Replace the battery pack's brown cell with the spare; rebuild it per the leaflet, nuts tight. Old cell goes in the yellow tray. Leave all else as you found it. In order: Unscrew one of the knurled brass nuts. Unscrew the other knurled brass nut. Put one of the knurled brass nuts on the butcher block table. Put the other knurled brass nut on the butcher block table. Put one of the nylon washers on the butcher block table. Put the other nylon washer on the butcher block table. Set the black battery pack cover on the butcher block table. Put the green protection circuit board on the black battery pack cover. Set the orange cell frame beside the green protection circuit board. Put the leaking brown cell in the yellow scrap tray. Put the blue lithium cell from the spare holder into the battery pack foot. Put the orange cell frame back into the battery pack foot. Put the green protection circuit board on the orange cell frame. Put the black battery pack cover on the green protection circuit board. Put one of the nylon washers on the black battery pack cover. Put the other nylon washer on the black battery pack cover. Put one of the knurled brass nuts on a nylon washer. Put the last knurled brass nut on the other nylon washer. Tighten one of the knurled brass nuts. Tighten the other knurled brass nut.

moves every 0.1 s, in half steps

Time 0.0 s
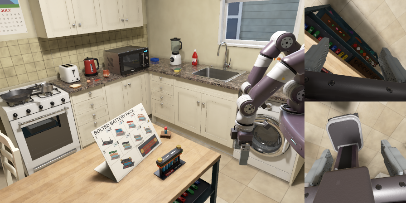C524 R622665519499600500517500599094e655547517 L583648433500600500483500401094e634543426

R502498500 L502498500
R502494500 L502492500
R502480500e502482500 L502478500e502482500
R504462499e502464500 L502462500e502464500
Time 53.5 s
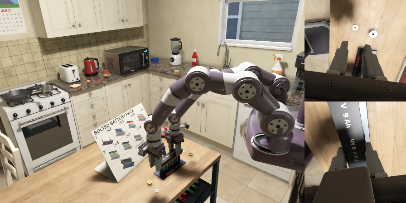C524 R520688496500600500431500572038e572585499 L494673450500600500431500572029e539564437

hold
hold
R503498501498500501492
hold
hold
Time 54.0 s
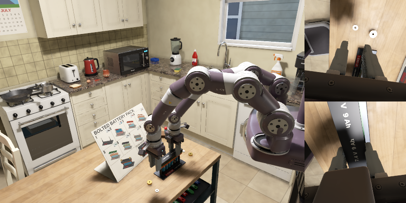C524 R520688496500600499431500572038e572584499 L494673450500600500431500572029e539564437

R503486501
R503472501
R503458501
R504454500
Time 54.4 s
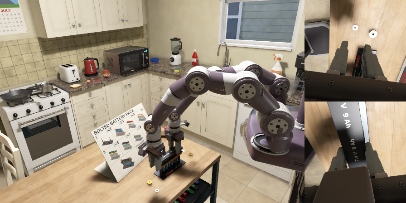C524 R520683496500600499431500572038e573580499 L494673450500600500431500572029e539564437

R504460500
R503470501
R503482501
hold
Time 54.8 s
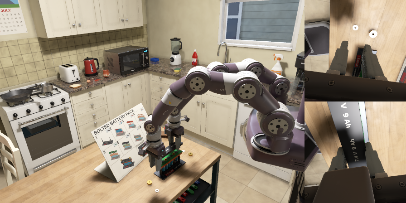C524 R520677496500600499431500572038e574576499 L494673450500600500431500572029e539564437

hold
hold
R527498504
R555500505
R577502505
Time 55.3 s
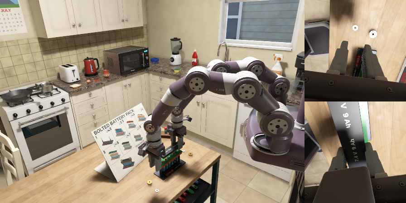C524 R525677497500600499431500572038e576572499 L494673450500600500431500572029e539564437

R587508507502500499500
R585530508
R575556506
R568576505
